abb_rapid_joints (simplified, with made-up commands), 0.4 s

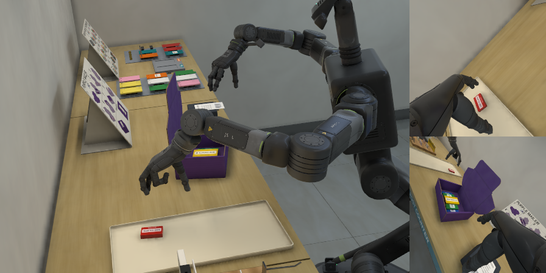R joints 106 78 -79 109 110 -61 -17, 482 -291 983, 12 13 -98, 66 73 18, 96, tips 15 -12 123, 23 104 125, 6 106 125, -10 40 66, -22 39 60. L joints 100 66 -81 93 72 -68 32, 586 392 918, -1 0 -100, -100 -6 1, 95, tips 15 8 124, 24 -103 125, 6 -102 125, -10 -40 66, -21 -39 60. Torso joints 184. Base. Camera 258 1755 1643, 14 -91 -38, -99 -12 -8
T_ROB_R: MoveAbsJ [106.3,77.8,-79.2,108.7,110.2,-60.8,-17.1], v10, fine, tool0;
T_ROB_R: g_MoveTo 96.0;
T_ROB_R: Set_thumb [14.9,-11.9,123.0];
T_ROB_R: Set_index [23.5,104.1,124.9];
T_ROB_R: Set_middle [5.9,106.0,125.1];
T_ROB_R: Set_ring [-10.0,39.8,66.0];
T_ROB_R: Set_little [-21.6,38.8,59.8];
T_ROB_L: MoveAbsJ [100.3,66.4,-80.9,92.7,72.3,-68.3,31.7], v10, fine, tool0;
T_ROB_L: g_MoveTo 95.5;
T_ROB_L: Set_thumb [15.2,8.0,124.0];
T_ROB_L: Set_index [23.9,-102.5,125.1];
T_ROB_L: Set_middle [6.2,-102.4,125.1];
T_ROB_L: Set_ring [-9.6,-39.9,65.9];
T_ROB_L: Set_little [-21.0,-38.8,59.6];
Set_torso [184.3];
Set_base [0.0,0.0,0.0];

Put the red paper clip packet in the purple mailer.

T_ROB_R: MoveAbsJ [106.5,77.9,-79.1,108.8,110.3,-60.9,-17.0], v10, fine, tool0;
T_ROB_R: Set_thumb [15.0,-11.4,123.3];
T_ROB_R: Set_index [23.6,105.8,124.6];
T_ROB_R: Set_middle [6.0,106.2,125.1];
T_ROB_R: Set_ring [-10.2,39.7,66.6];
T_ROB_R: Set_little [-21.1,38.9,60.2];
T_ROB_L: MoveAbsJ [101.1,62.2,-82.8,78.4,73.3,-65.1,26.1], v200, fine, tool0;
T_ROB_L: Set_thumb [15.2,8.1,124.0];
T_ROB_L: Set_middle [6.2,-102.6,125.1];
T_ROB_L: Set_ring [-9.6,-39.9,65.7];
T_ROB_L: Set_little [-20.8,-38.8,59.7];
Set_base [0.0,-0.1,0.0];
